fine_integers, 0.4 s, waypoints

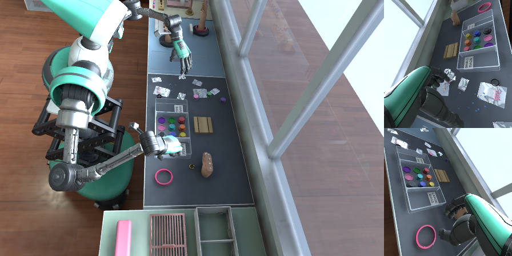R 423 -354 922, 0 1 -100, 68 73 1, 30, tips 16 24 124, 23 69 125, 6 70 125, -10 40 66, -21 39 60. L 451 187 916, -4 3 -100, -63 78 5, 92, tips 15 12 123, 21 -90 126, 4 -99 126, -13 -91 122, -31 -95 107. Base. Camera 398 -930 1827, 11 62 -78, 99 0 14
42340,-35431,92184,-11491,-29233,-138,3042,1554,2413,12437,2348,6943,12544,635,6966,12532,-960,3993,6616,-2119,3941,5959,45059,18704,91621,10370,-29409,-689,9162,1494,1213,12294,2130,-8992,12563,395,-9906,12551,-1254,-9098,12186,-3092,-9533,10709,0,0,0

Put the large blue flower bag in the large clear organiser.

40064,-41577,91549,-9821,-29828,27,3065,1530,2342,12404,2357,7003,12562,637,6962,12492,-964,3987,6617,-2066,3981,5922,44995,10154,91173,11222,-28839,-1301,9164,1474,1183,12269,2115,-9064,12556,421,-9796,12541,-1260,-9116,12214,-3091,-9547,10721,-8,9,-2
